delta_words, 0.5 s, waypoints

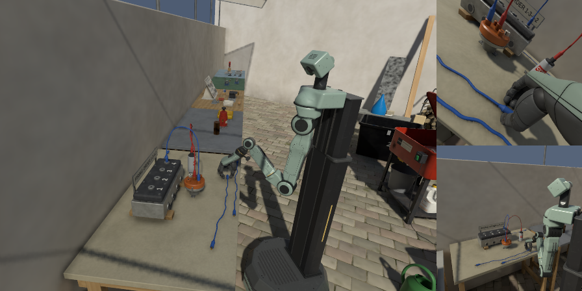R 96 851 1442, 0 100 1, -100 0 1, 26, tips 19 34 149, 31 79 150, 8 79 150, -13 48 79. Base. Camera 870, 2 40 91, 100 -4 0

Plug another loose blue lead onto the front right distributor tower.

R down 3 cw 1 close 23t500507500i500491500m500491500r500500499 B500500500
